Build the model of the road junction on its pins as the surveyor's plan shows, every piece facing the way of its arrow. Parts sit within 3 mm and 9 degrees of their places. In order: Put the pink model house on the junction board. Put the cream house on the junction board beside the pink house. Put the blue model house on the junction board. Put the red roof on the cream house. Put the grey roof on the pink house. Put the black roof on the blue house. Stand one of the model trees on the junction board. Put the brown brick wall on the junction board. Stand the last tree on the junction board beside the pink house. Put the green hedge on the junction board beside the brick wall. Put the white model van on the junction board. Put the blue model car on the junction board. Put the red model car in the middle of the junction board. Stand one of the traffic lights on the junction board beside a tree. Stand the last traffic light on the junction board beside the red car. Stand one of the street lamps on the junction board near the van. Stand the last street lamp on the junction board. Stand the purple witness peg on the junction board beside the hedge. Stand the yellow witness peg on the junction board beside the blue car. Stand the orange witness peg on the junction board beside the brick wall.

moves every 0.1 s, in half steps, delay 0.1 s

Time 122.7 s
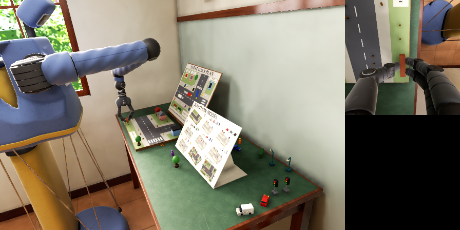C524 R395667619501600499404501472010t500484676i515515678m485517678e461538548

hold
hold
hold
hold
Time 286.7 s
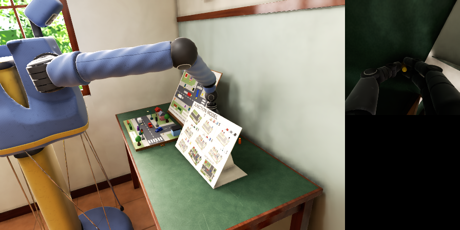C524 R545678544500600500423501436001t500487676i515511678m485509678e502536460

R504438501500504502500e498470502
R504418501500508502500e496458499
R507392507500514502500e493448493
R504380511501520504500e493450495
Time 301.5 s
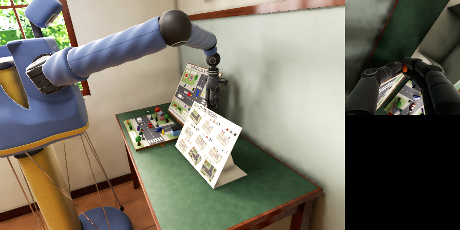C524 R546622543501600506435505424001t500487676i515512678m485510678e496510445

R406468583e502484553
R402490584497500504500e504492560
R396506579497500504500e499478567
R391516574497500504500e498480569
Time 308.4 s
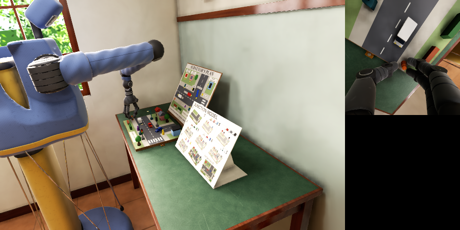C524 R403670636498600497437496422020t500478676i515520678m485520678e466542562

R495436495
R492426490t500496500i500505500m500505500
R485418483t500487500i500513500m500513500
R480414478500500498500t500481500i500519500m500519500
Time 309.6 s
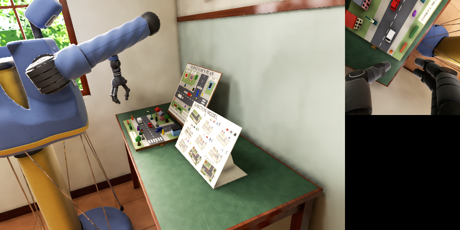C524 R392629623500600500437500422060t500458676i515540678m485540678e465507555

R488492489e495482497
Re501496496
R498498500
hold
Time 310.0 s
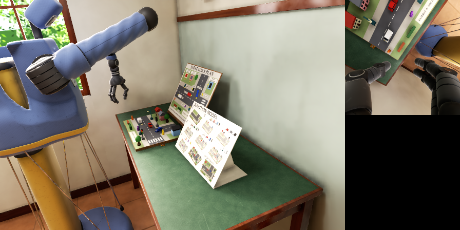C524 R390628621500600500437500422060t500458676i515540678m485540678e463501554

hold
hold
hold
hold
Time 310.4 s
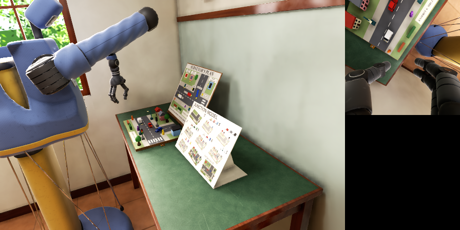C524 R390628621500600500437500422060t500458676i515540678m485540678e463501554

hold
hold
hold
hold
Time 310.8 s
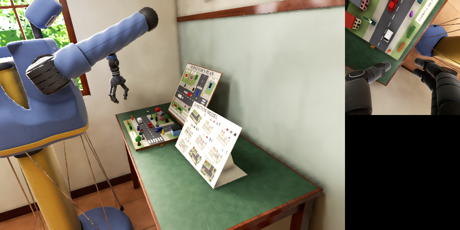C524 R390628621500600500437500422060t500458676i515540678m485540678e463501554

done
